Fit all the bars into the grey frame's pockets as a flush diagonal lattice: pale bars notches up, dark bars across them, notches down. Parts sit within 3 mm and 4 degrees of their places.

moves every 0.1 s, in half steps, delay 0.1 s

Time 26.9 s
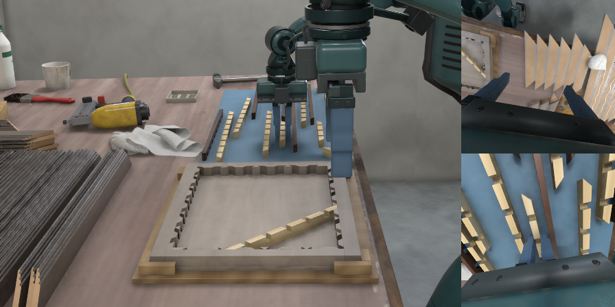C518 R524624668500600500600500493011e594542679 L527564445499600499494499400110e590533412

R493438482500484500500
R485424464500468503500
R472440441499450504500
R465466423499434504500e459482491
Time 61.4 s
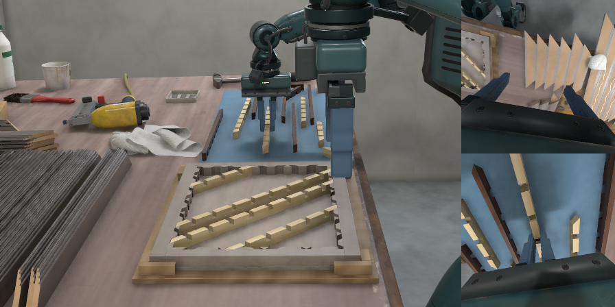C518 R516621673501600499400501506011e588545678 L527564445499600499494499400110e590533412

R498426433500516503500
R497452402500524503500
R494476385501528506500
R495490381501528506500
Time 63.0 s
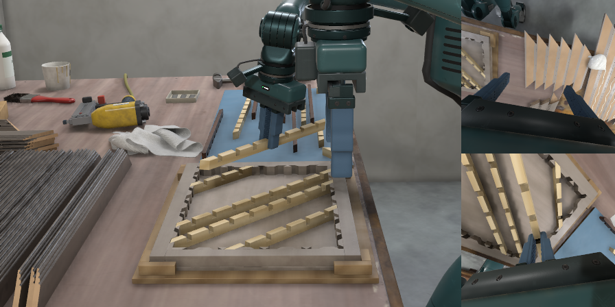C518 R514604582489599512432483572011e542535645 L527564445499600499494499400110e590533412

R499500484e491498486
R499498494
hold
hold
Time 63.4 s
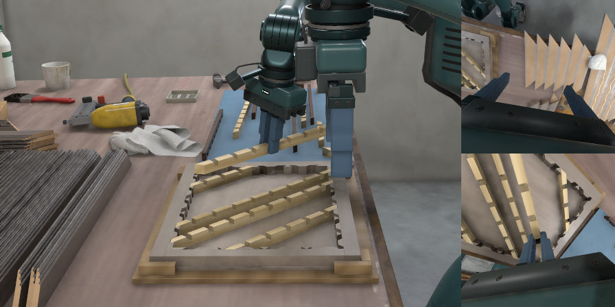C518 R514604579489599513435483574011e540535642 L527564445499600499494499400110e590533412

hold
B500503500
B500508500
B500515500
B500521500
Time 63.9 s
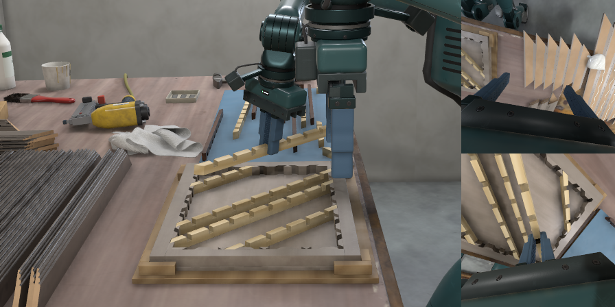C518 R514604577489599513435483574011e540535641 L527564443499600499494499400110e590533410

B500525500
B501529500
B501532500
B500534500
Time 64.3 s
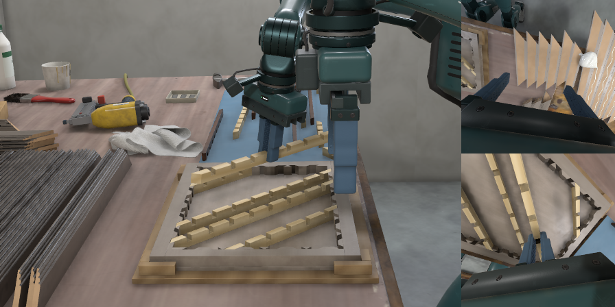C518 R513604565489599513435483574011e540535630 L526564431499600499494499400110e590533400

B500535500
B500535500
B500534499
B501531499
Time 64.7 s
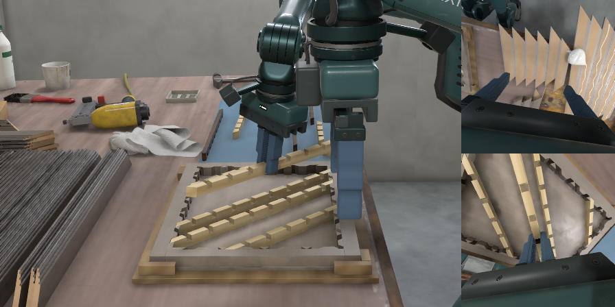C518 R512604550489599513435483574011e539535615 L525564416499600499494499400110e589533385

B501528500
B500524500
B500519500
B500513500
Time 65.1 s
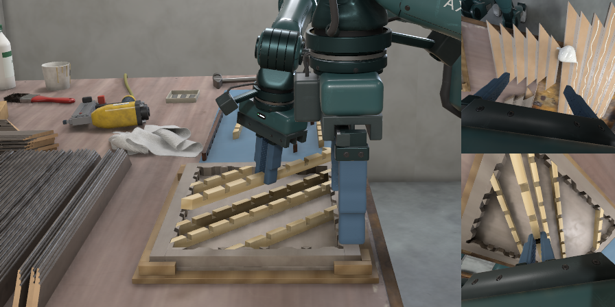C518 R511604538489599513435483574011e538535603 L524565404499600499494499400110e587533372

B500507500
hold
hold
R502510501
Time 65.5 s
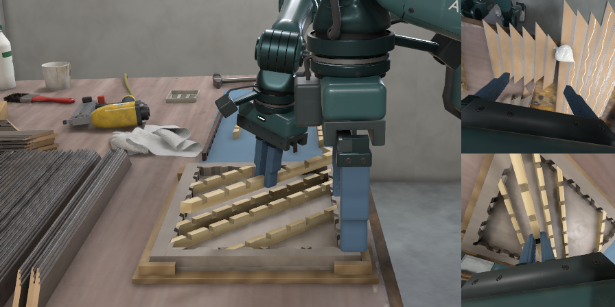C518 R511604535489599513435483574011e537535599 L523564401499600499494499400110e587533368

R502520501
R500528500
R499532502
R500530503
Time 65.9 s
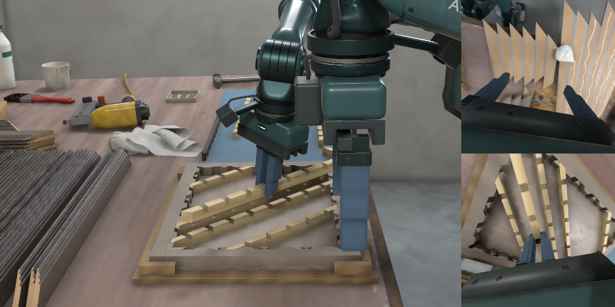C518 R511609536489599513435483574011e537537599 L523564401499600499494499400110e587533368

R502524501
R500518500
R498514499
R500510500
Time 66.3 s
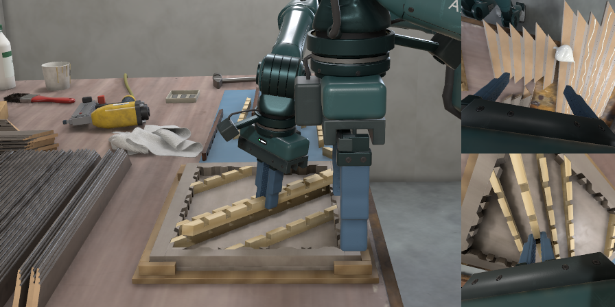C518 R511614536489599513435483574011e537540599 L523564401499600499494499400110e587533368

hold
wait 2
R500502500
hold
R500500500
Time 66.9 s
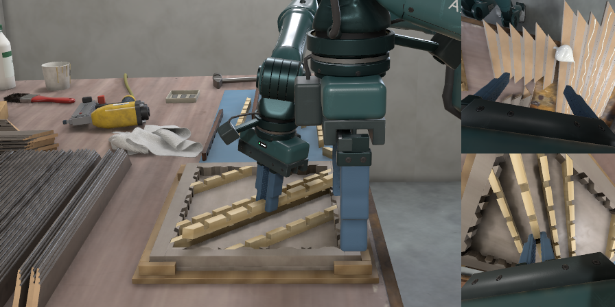C518 R511615536489599513435483574011e537541599 L523564401499600499494499400110e587533368

hold
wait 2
R498512499
R498522499
R498522499
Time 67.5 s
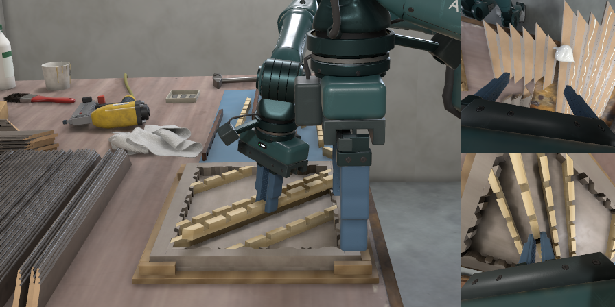C518 R511616536489599513435483574011e537541598 L523564401499600499494499400110e587533368

R500516500
R501508498
R502504497497502500500
R504502495494502498500
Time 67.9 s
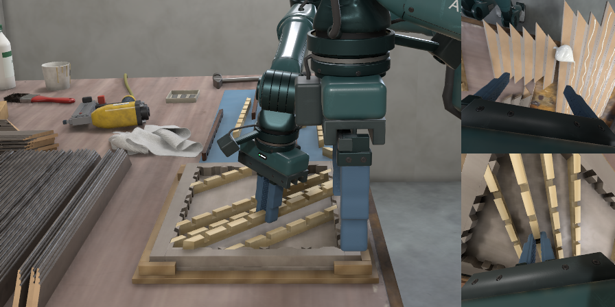C518 R511619535489599513434483574011e536543598 L524564401499600499494499400110e587533368

R504502495494500495500
R504504495492500491500
R502506497487500488500
R503510500484500488500
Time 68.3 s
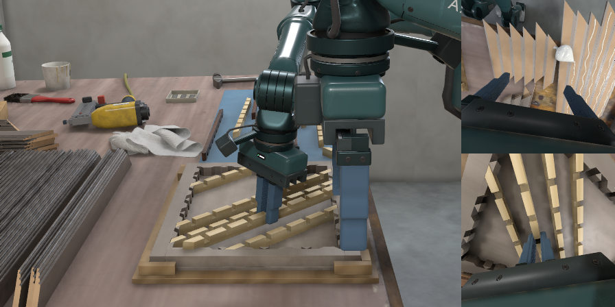C518 R511620535492599509435488575011e537544599 L523564402499600499494499400110e587533368

R500512500486500489500
R500514500492500491500
R500514500
hold
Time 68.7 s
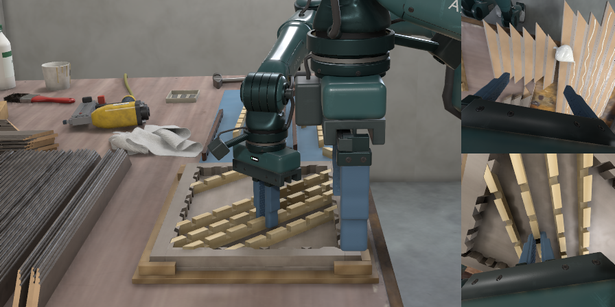C518 R511622535501600500434501575011e539547602 L523564401499600499494499400110e587533368

R500502500
hold
hold
R500502500500500500510
R500502500500500500509
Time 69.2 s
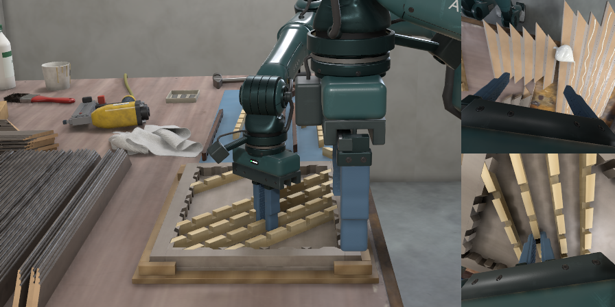C518 R511623535501600499434501575013e539548602 L523564401499600499494499400110e587533368

hold
hold
R500490500
R500474500
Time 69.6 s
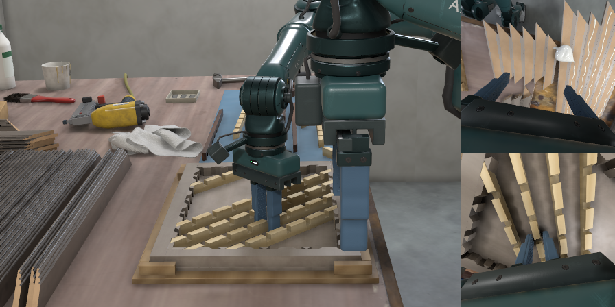C518 R511623535501600499434501575020e539548602 L523564401499600499494499400110e587533368

R504450511500498500500
R510428530500494500500e525458534
R515426559500490500500e543456553
R525448589500486500500
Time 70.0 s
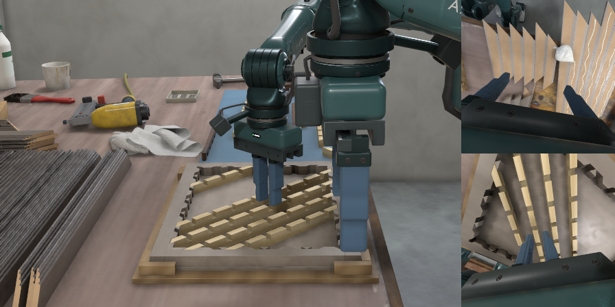C518 R512611540500600499432501573020e541542606 L523565401499600499494499400110e587534368

R531474609500482500500
R531492614501480498500
R530498616501480498500
R532500617501480498500
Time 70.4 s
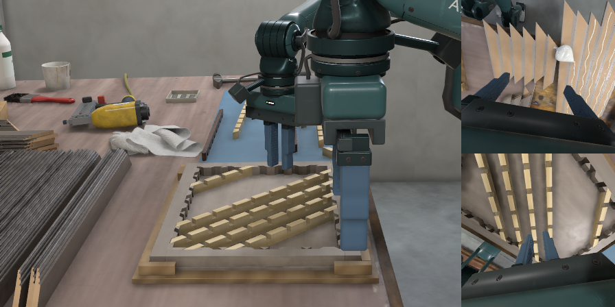C518 R519606563500600499423501563020e559539622 L523564401499600499494499400110e587534368

R532500617503480500500
R533502615503480500500
R531502614501480498500
R531500614501480498500
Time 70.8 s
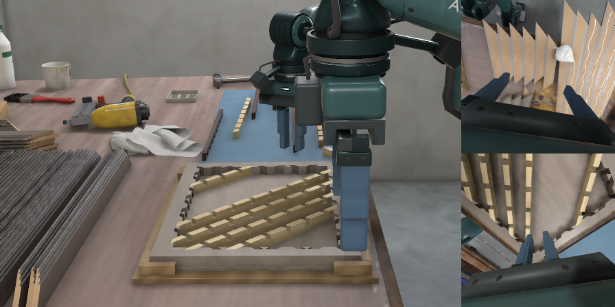C518 R525606588500600500414500551020e582542634 L523564401499600499494499400110e587534368

R532500617500480500500
R532500617500480500500
R533500615501480498500
R531500614503480500500
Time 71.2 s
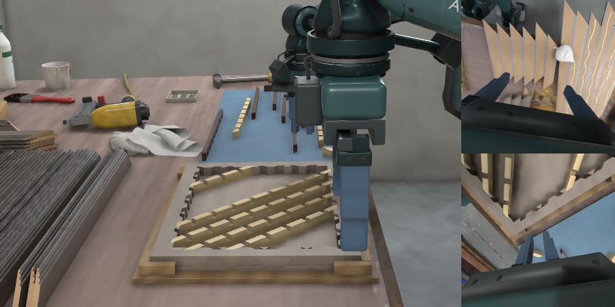C518 R532606614500600499407500538020e602544637 L524564401499600499494499400110e587534368

R531500614503480500500
R533500615500480500500e539508495
R531500614500480500500e529510495
R531500614501480498500e519508495
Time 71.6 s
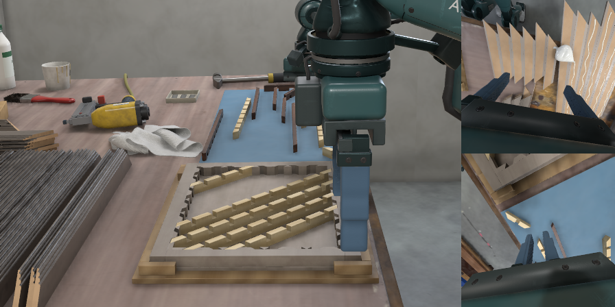C518 R540606642500600499402500522020e615546636 L523565401499600499494499400110e587534368

R531502609501480498500
R526504598502482501500
R519504575502486501500
R511506548
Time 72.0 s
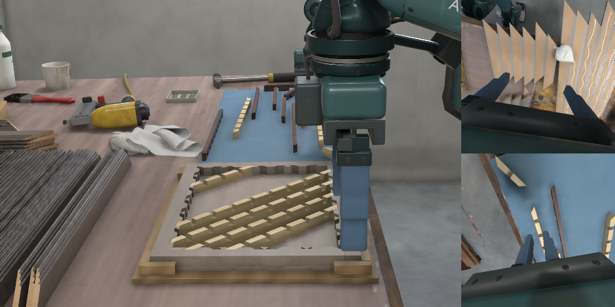C518 R545606662500600499401500510020e616546636 L523564401499600499494499400110e587534368

R505510524503496500500
R501518508
R499520502
R498516499
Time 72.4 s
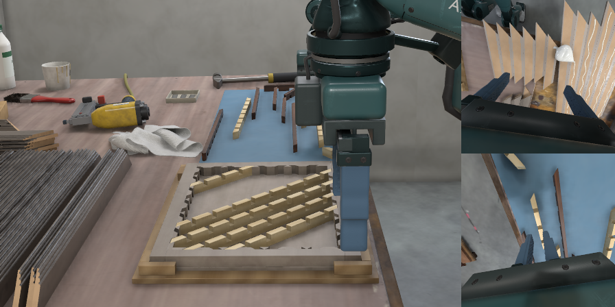C518 R546609666500600500400500507020e615546636 L523564401499600499494499400110e587534368

R500512500
R500508500
hold
hold
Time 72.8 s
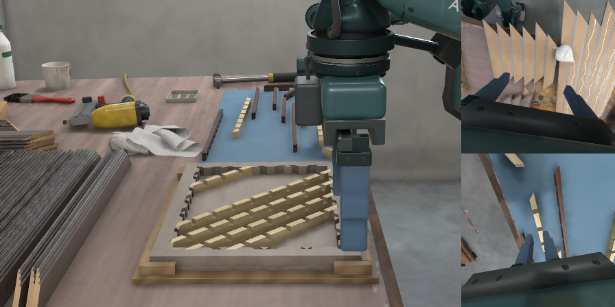C518 R546611666500600501400500507020e614546636 L523564401499600499494499400110e587533368

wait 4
R497508500498500499500
R494518501498498499500
R494530501
R496538502
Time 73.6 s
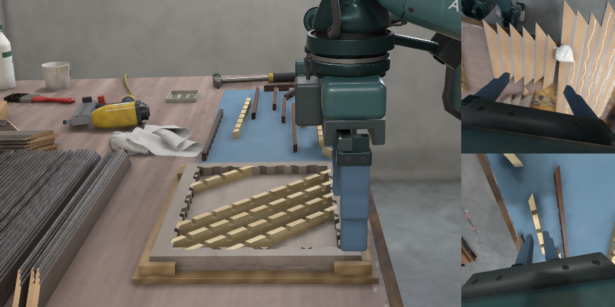C518 R545614666500600500400500506020e613546636 L523564401499600499494499400110e587533368

R499542502499500502500
R500542500
R500530500500500500500
R500518500
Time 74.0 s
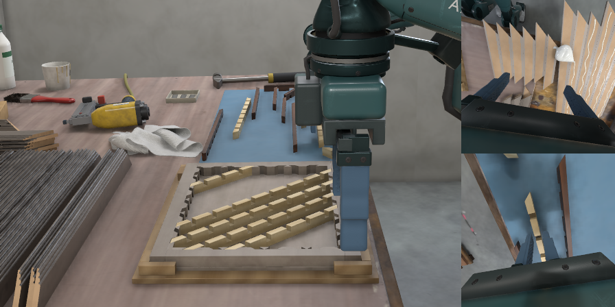C518 R545623667500600499400500507020e611546636 L523564401499600499494499400110e587533368

R500508500
R500504500500500500480
hold
hold
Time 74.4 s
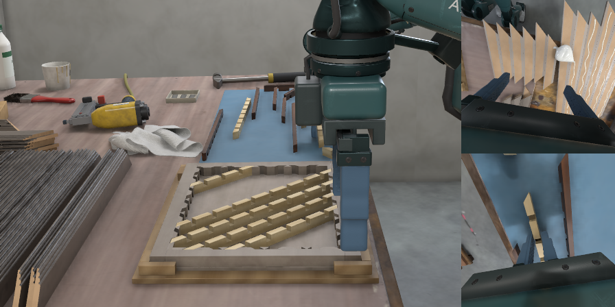C518 R545625666500600499400500507012e610546636 L523564401499600499494499400110e587533368

hold
R500496500
R500482500
R500462497
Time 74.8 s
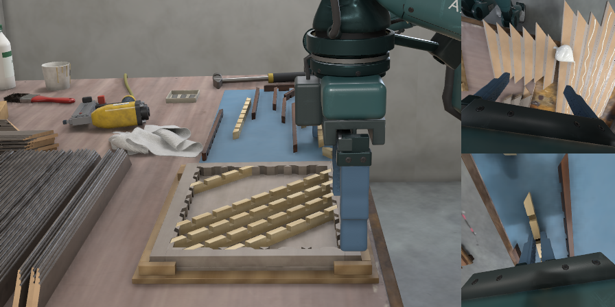C518 R545624666500600499400500507011e610546636 L523564401499600499494499400110e587533368

R497438480500504500500
R493422457499508502500
R490438424500512503500e532508494 Le500498500
R486464396500514503500e526510495
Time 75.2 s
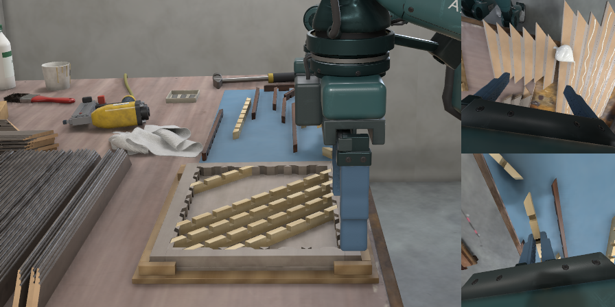C518 R544610660499600499401499511011e614546636 L523564401499600499494499400110e587533368

R483486384500518503500e515508496
R484496379499518504500
R482500378499518504500
R482500378499518504500
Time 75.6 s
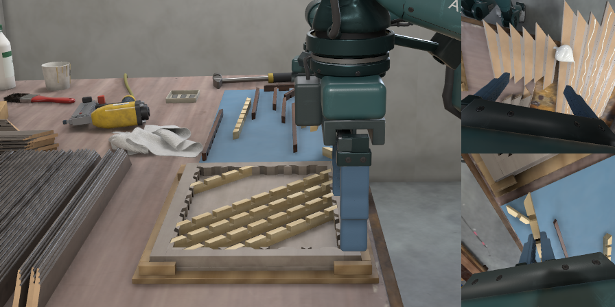C518 R541607635496600501403496523011e618547635 L523564401499600499494499400110e587533368

R482502378499518504500
R482502378499518504500
R482502378500518503500
R482500378500518503500
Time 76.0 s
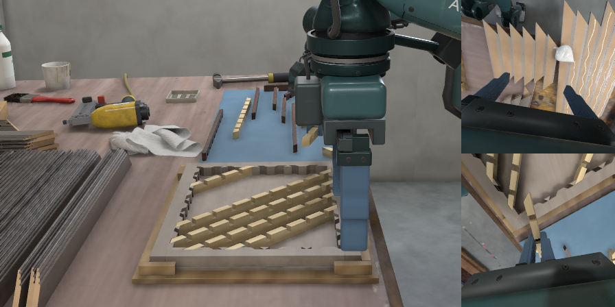C518 R537607609494600502407493536011e612545636 L524564401499600499494499400110e587533368

R482500378501518506500
R482500381501520506500
R482500381500520503500e381482478
R484498379500518503500e371478468
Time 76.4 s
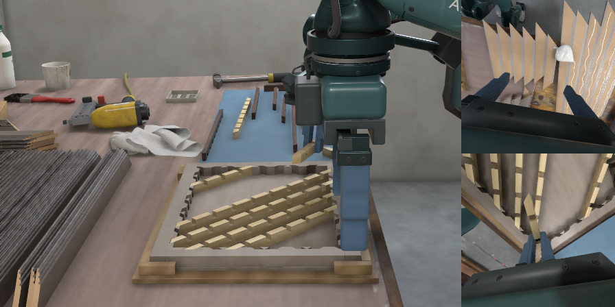C518 R534607582491600505413490549011e592543636 L524564401499600499494499400110e587533368

R484498379501518506500e368482450
R484500379501520506500e368488435
R482500381500520503500e372494418
R484498379500518503500e381496405
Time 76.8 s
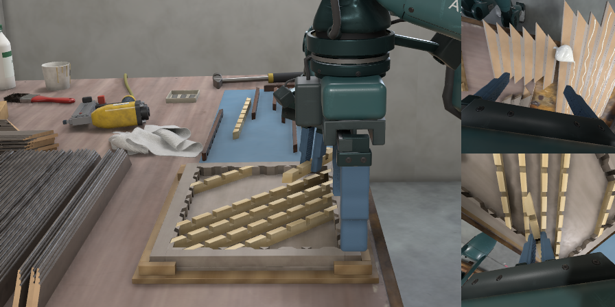C518 R530607556489599508421487560011e562540625 L523565401499600499494499400110e587533368

R484500379502518504500e393498393
R484502382502518504500e407500384
R485506394500516503500
R488512410500514503500
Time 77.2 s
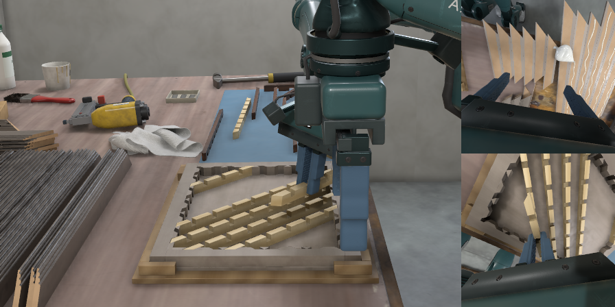C518 R527607531489599512430484570011e539539601 L523564401499600499494499400110e587533368

R493516440
R496516469499504502500
R498520489
R500524497
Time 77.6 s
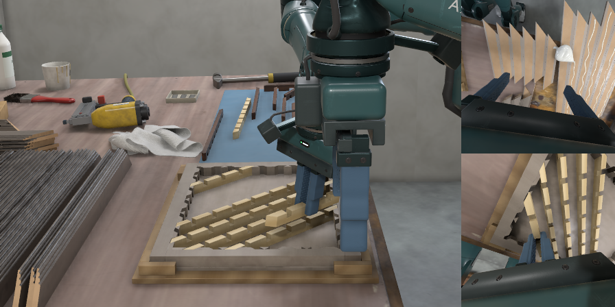C518 R526611519488599512435483574011e531542587 L523564401499600499494499400110e587533368

R500520500
R499514502
R500508500
R500504500
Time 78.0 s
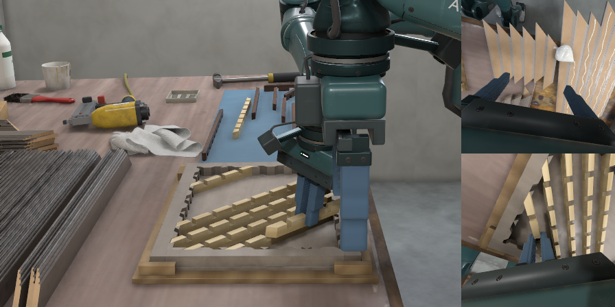C518 R526614519488599512435483574011e531544586 L523564401499600499494499400110e587533368

R500502500
hold
hold
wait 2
R499512502
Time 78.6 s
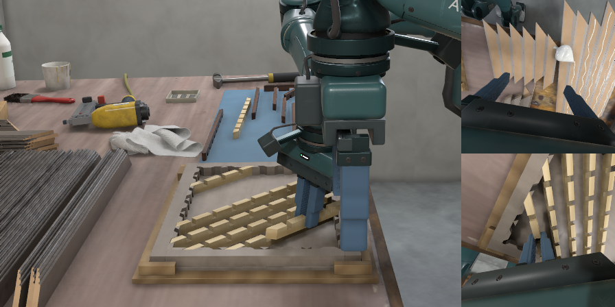C518 R526615519488599512435483574011e531545586 L523564401499600499494499400110e587533368

R498524503501500498500
R499524502
R500516500
R502510497
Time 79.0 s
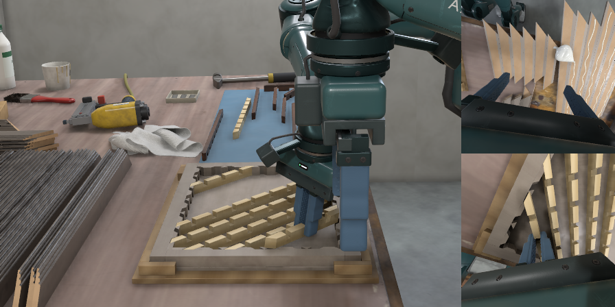C518 R525619520489599513435483574011e531547586 L523564401499600499494499400110e587533368

R504510495
R505510494497500498500
R504510495494502495500
R504506498489500492500
